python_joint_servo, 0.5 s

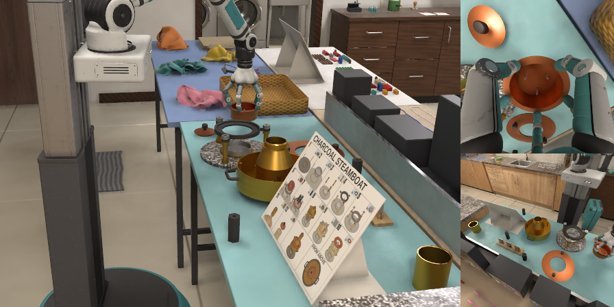R joints -45 65 76 0 39 47, 506 446 122, 1 1 -100, 100 -5 1, 104, tips 0 -58 147, 56 -19 146, 35 49 146, -37 51 147, -59 -19 147. Torso joints 860. Base. Camera 325 -1762 847, 5 92 -39, 100 -5 2
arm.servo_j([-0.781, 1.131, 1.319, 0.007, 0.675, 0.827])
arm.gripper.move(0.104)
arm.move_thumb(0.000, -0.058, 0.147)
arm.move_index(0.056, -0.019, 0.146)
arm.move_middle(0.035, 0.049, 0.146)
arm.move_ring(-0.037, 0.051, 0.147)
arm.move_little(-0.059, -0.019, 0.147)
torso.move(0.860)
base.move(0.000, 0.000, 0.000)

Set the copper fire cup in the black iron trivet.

arm.servo_j([-0.651, 0.811, 1.764, 0.010, 0.562, 0.275])
arm.gripper.move(0.090)
arm.move_thumb(0.000, -0.046, 0.145)
arm.move_index(0.039, -0.012, 0.144)
arm.move_middle(0.024, 0.034, 0.144)
arm.move_ring(-0.027, 0.037, 0.145)
arm.move_little(-0.044, -0.015, 0.145)
base.move(0.000, 0.000, 0.001)
